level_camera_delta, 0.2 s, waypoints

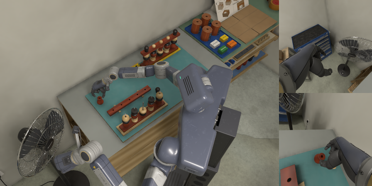R -267 1545 1055, -1 99 -15, -99 0 11, 27, tips 15 18 124, 15 76 125, 7 44 74, -10 40 66, -21 39 59. L -317 1155 456, -16 91 38, 92 0 39, 37, tips 15 -11 124, 15 -83 126, 6 -43 74, -10 -40 66, -21 -39 59. Base. Camera 1650, 1 82 57, 100 -1 0

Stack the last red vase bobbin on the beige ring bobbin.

R500505500501500500499t500500500i500500500m500500500r500500500l500500499 L501500500500500500501t500500500i500500500m500500500r500500499l500500500 B500500500
